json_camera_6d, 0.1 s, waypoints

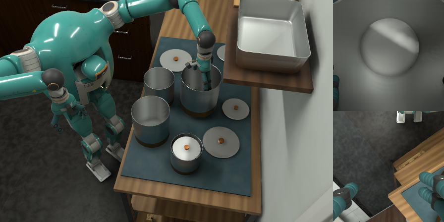R -365 44 1151, 0 62 79, 69 -57 45, 82, tips 0 -50 146, 12 49 147, -12 49 147. L 160 -143 1388, 0 61 80, -30 -76 58, 126, tips 0 81 140, 12 -77 139, -12 -77 147. Base. Camera 2051, 0 -61 -79
{"right": {"position": [-0.365, 0.044, 1.151], "rotation": [-0.727, -0.541, 0.422, 0.687, -0.572, 0.448], "gripper": 0.082, "thumb": [0.000, -0.050, 0.146], "index": [0.012, 0.049, 0.147], "middle": [-0.012, 0.049, 0.147]}, "left": {"position": [0.160, -0.143, 1.388], "rotation": [-0.954, 0.238, -0.181, -0.299, -0.759, 0.578], "gripper": 0.126, "thumb": [0.000, 0.081, 0.140], "index": [0.012, -0.077, 0.139], "middle": [-0.012, -0.077, 0.147]}, "base": [0.000, 0.000, 0.000]}

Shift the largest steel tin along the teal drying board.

{"right": {"position": [-0.365, 0.044, 1.151], "rotation": [-0.727, -0.544, 0.419, 0.687, -0.575, 0.444], "gripper": 0.083, "thumb": [0.000, -0.051, 0.146], "index": [0.012, 0.049, 0.147], "middle": [-0.012, 0.049, 0.147]}, "left": {"position": [0.163, -0.126, 1.364], "rotation": [-0.953, 0.240, -0.184, -0.303, -0.753, 0.584], "gripper": 0.126, "thumb": [0.000, 0.115, 0.112], "index": [0.012, -0.108, 0.120], "middle": [-0.012, -0.101, 0.123]}, "base": [0.001, 0.000, -0.001]}
